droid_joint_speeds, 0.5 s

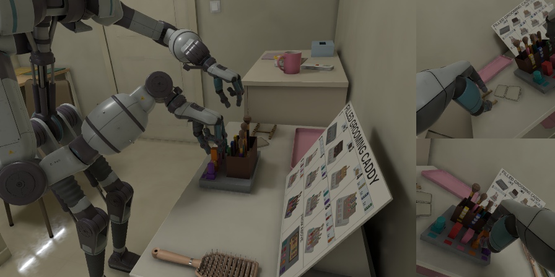R joints 30 19 -37 122 -10 -85 43, 606 -44 107, 18 -2 -98, 98 -5 18, 5, tips 21 40 153, 24 75 154, 9 55 79. L joints 39 68 -46 128 20 -53 57, 592 267 152, 22 -4 -97, -96 17 -22, 13, tips 21 -35 153, 23 -82 155, 9 -54 92. Torso joints 518. Base. Camera 864 -794 528, -31 84 -44, 95 31 -7

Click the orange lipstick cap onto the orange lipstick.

[-0.02, 0.00, 0.00, -0.02, -0.01, 0.04, 0.01, 1.00, 0.000, 0.000, 0.000, 0.000, 0.000, 0.000, 0.000, 0.000, 0.000, 0.00, 0.00, 0.00, 0.00, 0.00, 0.00, 0.00, 0.89, 0.000, 0.000, 0.000, 0.000, 0.000, 0.000, 0.000, 0.000, 0.000, 0.000, 0.000, 0.000, 0.000]
